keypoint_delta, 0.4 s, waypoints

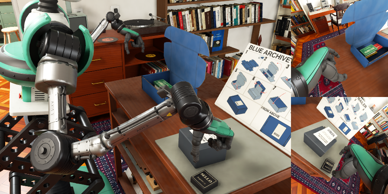R 156 445 538, -1 100 0, 84 1 54, 43, tips 15 7 124, 15 87 125, 6 44 74, -10 41 66, -22 39 59. L -63 407 1335, 13 88 -45, -96 -1 -28, 44, tips 15 -6 124, 15 -87 126, 6 -43 74, -10 -40 66, -21 -39 60. Base. Camera 1298, -1 46 89, 100 2 0

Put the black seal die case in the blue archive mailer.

R493602502504500503496500498t500500500i500500500m500500500l501500500 L500500500504500501496500498t499499500i500499500m500500500r500500499l500500500 B500500500
